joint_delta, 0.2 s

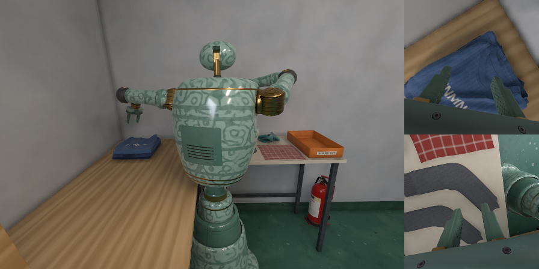R joints 113 14 -105 90 142 -105 -8, 459 -51 1058, -8 -11 -99, -92 -38 11, 30. L joints 69 103 -73 79 -129 86 24, 279 775 1022, 1 39 -92, 93 -35 -14, 64. Torso joints 346. Base. Camera -804 -314 1357, 86 40 -31, 41 -91 -4

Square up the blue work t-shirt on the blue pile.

R500500500499500500500500 L493476463445549413414491 B500500500
